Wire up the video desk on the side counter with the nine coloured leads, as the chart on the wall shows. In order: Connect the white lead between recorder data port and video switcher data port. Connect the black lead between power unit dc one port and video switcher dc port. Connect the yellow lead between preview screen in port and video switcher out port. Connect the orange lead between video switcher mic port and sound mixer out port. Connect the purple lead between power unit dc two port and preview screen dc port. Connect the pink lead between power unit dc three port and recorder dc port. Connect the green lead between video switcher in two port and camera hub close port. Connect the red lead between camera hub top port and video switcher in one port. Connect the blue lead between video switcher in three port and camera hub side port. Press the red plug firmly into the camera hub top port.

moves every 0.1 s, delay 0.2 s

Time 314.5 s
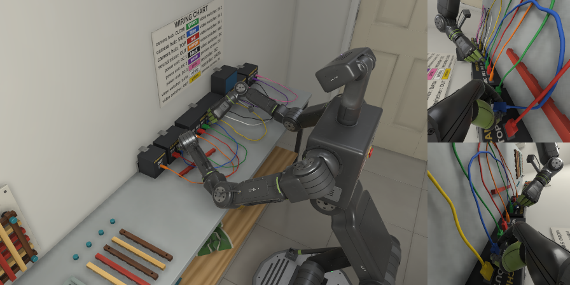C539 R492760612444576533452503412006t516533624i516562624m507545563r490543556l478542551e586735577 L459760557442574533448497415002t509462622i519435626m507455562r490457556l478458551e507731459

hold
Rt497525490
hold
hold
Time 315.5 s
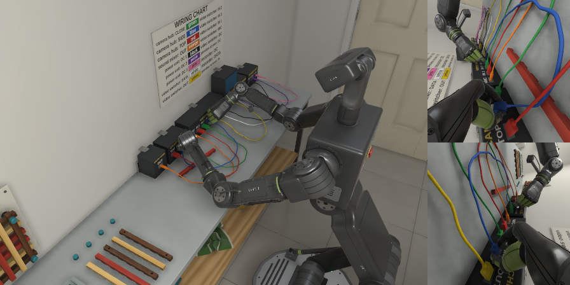C539 R492760612444576533452503412006t516533624i516562624m507545563r490543556l478542551e586735577 L458760557442574533448497415003t510463622i518435626m507455562r490457556l478458551e507731459

R499499499 L500502498t506477491
R501499498 L503501497
R502498496 L505499497
R502498496 L505498498
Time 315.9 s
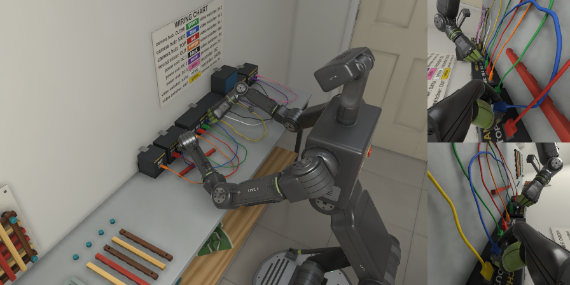C539 R493760611444576533451503413006t515533624i516562624m507545563r490543556l478542551e587736576 L459761557442574533448497415003t508463622i518436626m507455562r490457556l478458551e508732457

L503498498t508474490i502528488
Lt508481493i501520492
Lt508488497i499512496
hold
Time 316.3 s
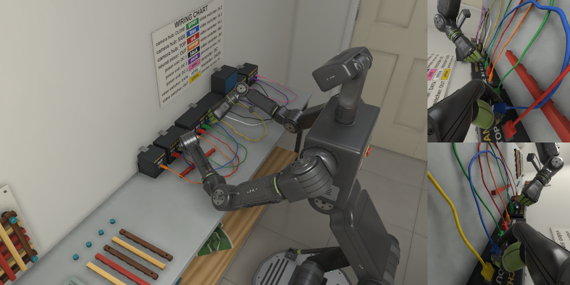C539 R493760611444576534451503413006t514532624i515562624m507545563r490543556l478542551e588737576 L460760557442575533448497415003t506465623i518438626m507455562r490457556l478458551e508733457

hold
hold
Rt500516495i503484495 Lt503491498i501508498
Rt500503499i501497499 Lt500498500i501501500
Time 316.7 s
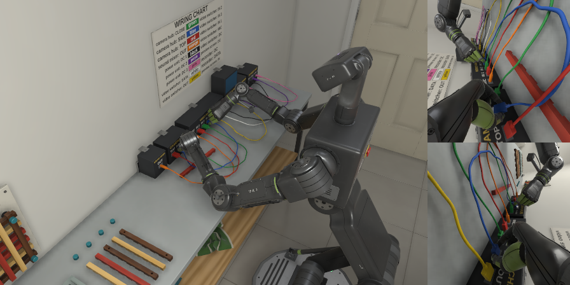C539 R493760611444576534451503413006t514532624i515562624m507545563r490543556l478542551e588737576 L460760557442575533448497415006t509467624i516437626m507455562r490457556l478458551e508733457

R501498498t500498500i500502500 Lt499501500i500498500
Rt500496500i500504500 Lt499503500i500496500
R501496498500500500500 L501496498t501507500i500494500m500501502r500501501l500501501
R503492497 L503492497t504507500i499495500m500501506r500503503
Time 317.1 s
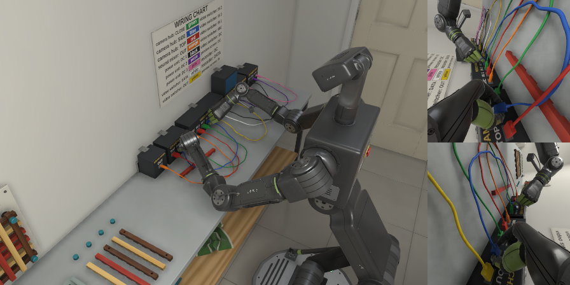C539 R493760611444576533451503413009t514530624i516564625m507545563r490543556l478542551e588737576 L460760557442575533448497415008t508468624i516435626m507455562r490457556l478458551e508733456

R509485494i500499500 L509485493t505505500i499497500m499500507r500502506l501502505
R516479490t500498500i499500500m500499505r500498504l501498503 L516479489t505502500i499501499m499499507r500501504l501501504
R523475485t501498500m499499506r500499503l500499503 L524474485t503500500m500500506r500500503l500500505
R527475483t501498500i500502500m499500506r500498507l500499504 L527474483i500502500m500500502r500500502l501500504
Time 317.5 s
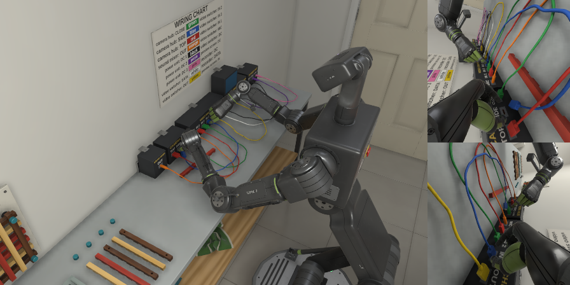C539 R496756609444576534451503413012t514528624i516566625m507545563r490543556l478542551e590738576 L463756555442575533448497415017t512475624i515430626m506456568r490460560l478460554e507733455

R523480486m499501504r500499504l500499502 L523480486t501500500m500500502r500500502l501501504
R515487491m500501504l501498504 L515487490m500500502r500500502
R506494495m500500502r500500502 L507493495m500500502r500500502
Rm500500502r500500502l501499503 Lr500500502
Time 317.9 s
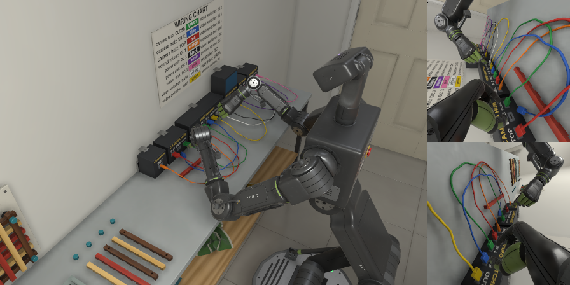C539 R506746603444576534451503413015t515526624i516568625m506545570r490540562l478540556e598742577 L474746548442574533448497415016t514475624i515431626m506456572r490460563l479461559e507735448

Rm500500502r500500502 Lm500500501r500500502
Rr500500502l500500502
Rr500500502 Lt500496500i500506500
Rm500499501 L500499500499502501500
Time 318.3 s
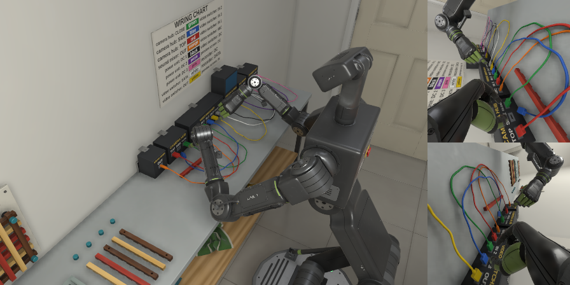C539 R506746603444576534451503413015t515526624i516568625m506544572r490540564l479539558e598742577 L474746548442575533448497415016t515475624i515431626m506456574r490460565l479461560e507735447

L499501501497505503500t500496500i500506499
R501499499m500499501 L497503502495508504500t500496500
L496505504494511505500t501498500i501504499
L495505505493513507500t501493498i501509498m500500498r500500498l500500498
